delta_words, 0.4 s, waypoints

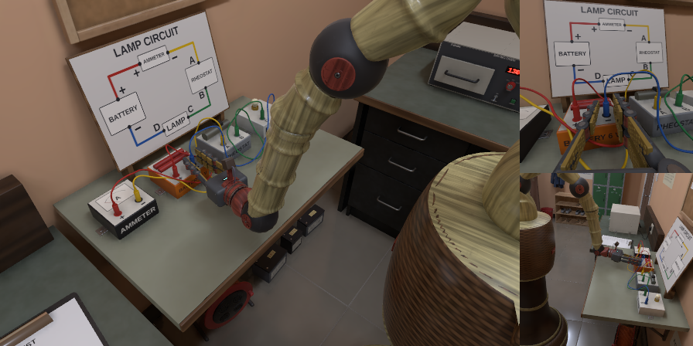R -177 635 774, -64 6 77, 77 -1 64, 28. Base. Camera 710, 0 66 75, 100 0 0

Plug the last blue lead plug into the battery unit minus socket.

R right 21 up 5 near 26 B500500500
